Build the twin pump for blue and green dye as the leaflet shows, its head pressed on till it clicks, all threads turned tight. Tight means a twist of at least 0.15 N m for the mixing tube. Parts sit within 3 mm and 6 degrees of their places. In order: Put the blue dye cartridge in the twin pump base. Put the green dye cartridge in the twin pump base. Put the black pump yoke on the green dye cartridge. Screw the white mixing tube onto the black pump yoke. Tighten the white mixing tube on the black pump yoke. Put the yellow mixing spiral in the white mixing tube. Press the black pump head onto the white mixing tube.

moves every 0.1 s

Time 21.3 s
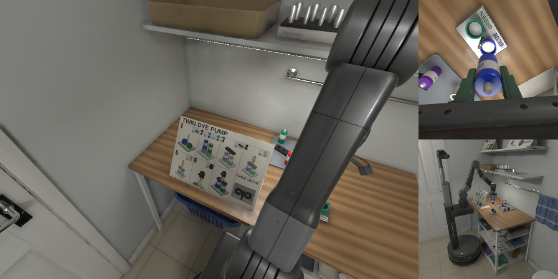C543 R599648357500600501416500445035e553518320 E529543

hold
hold
R500513501
R499528501
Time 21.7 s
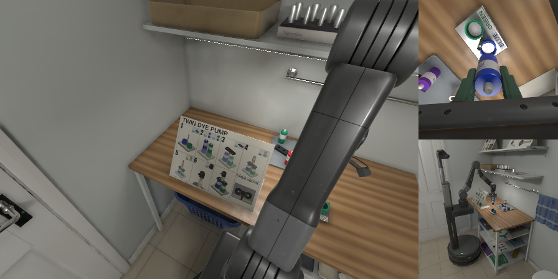C543 R599652357500600500416500445035e554519321 E529543

R499538501
R500540500
R500536499
R499530499
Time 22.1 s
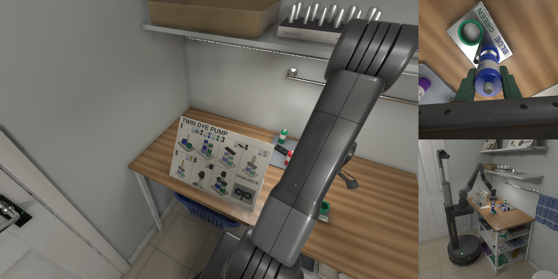C543 R599668357500600500416500445035e562527332 E529543

R499523499
R499518499
R499515499
R499514499
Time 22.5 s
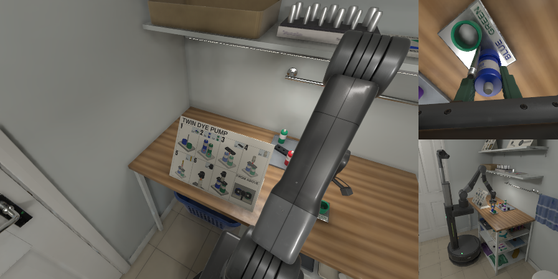C543 R599677357500600500416500445035e566533338 E529543

R500508499
R500502500
hold
hold
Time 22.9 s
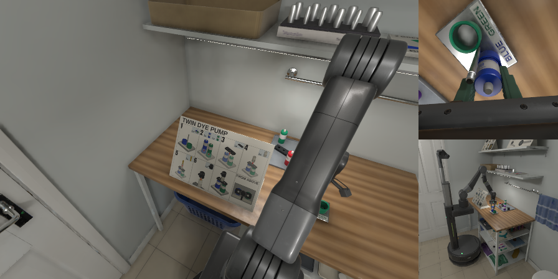C543 R599678357500600500416500445035e567534339 E529543

R500499499
hold
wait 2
R499500500500500500515
hold
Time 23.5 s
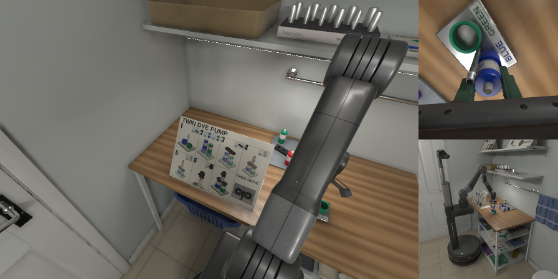C543 R599678357499600500416500445035e567534339 E529543

hold
hold
hold
hold
R500486499
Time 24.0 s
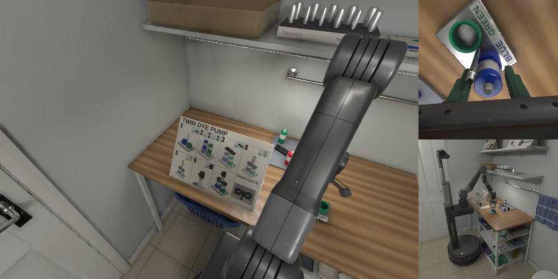C543 R599678357499600500416500445050e567534339 E529543

R500473501500501499512
R499466512500503499500
R500467527500504500500
R501477542500505500500
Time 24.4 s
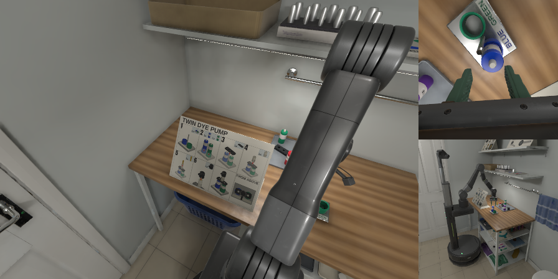C543 R599665363500600500414501448053e561528334 E529543

R501490552500506500500
R500498557500507500500
R501501558500507500500
R501503556500507500500
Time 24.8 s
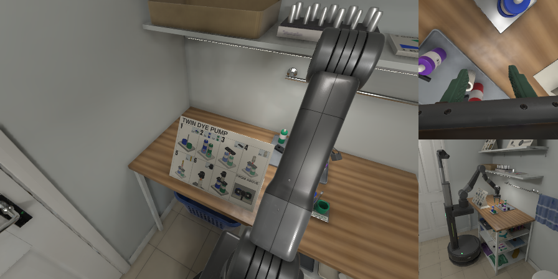C543 R600663387500600500410500457062e558534343 E529543

R501506556500506500500
R501508556501506500500
R502509556501507500500
R502511555501507500500
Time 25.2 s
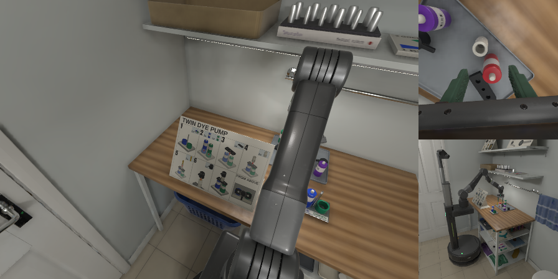C543 R600666412500600499406500466062e558546356 E529543

R502512554501506500500
R502513553501506500500
R503513551501506500500
R503511540501505500500
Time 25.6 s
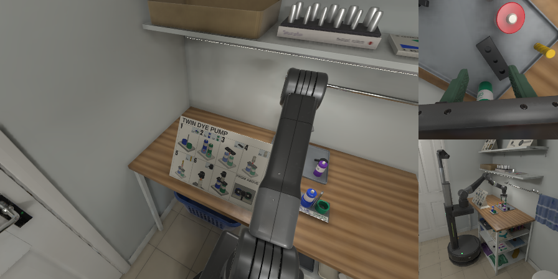C543 R601672435500600499403500475062e558564369 E529543

R502507528501503500500
R501503513
R500501503500501500500
hold
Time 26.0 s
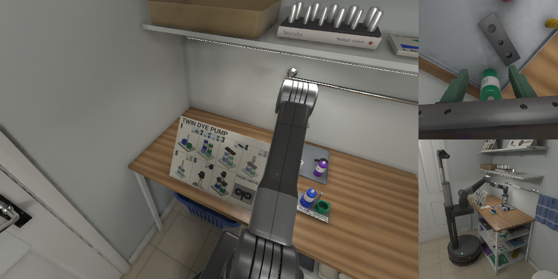C543 R601674443500600499402500479062e559573372 E529543

R500499499
R500500500
R498506506
R497512512
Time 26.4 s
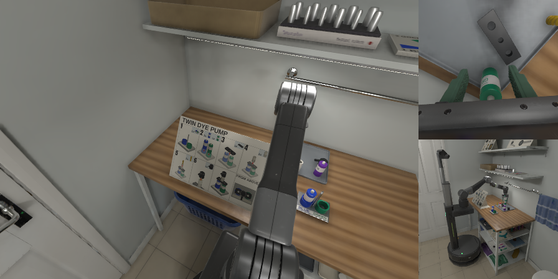C543 R601676445500600499402500479062e559574373 E529543

R496515517
R496514518
R496511516
R497508512
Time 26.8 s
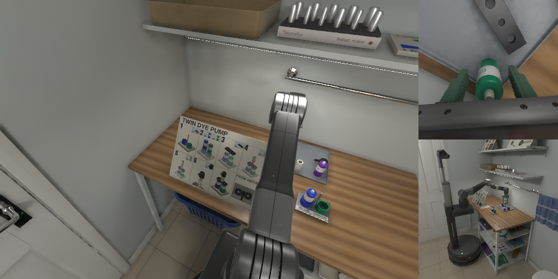C543 R599682452500600499402500479062e558586377 E529543

R498504506
R499501501
hold
R500499499501500500460
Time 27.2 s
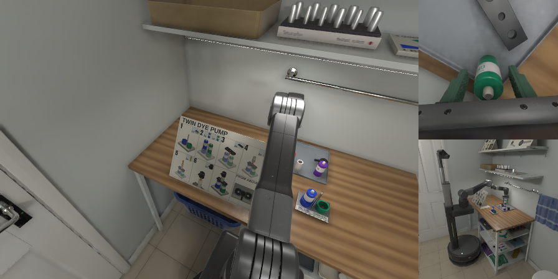C543 R599683453500600500402500479062e557589378 E529543

R500499499501500500460
R500499499500500500460
R500499499500500500460
hold
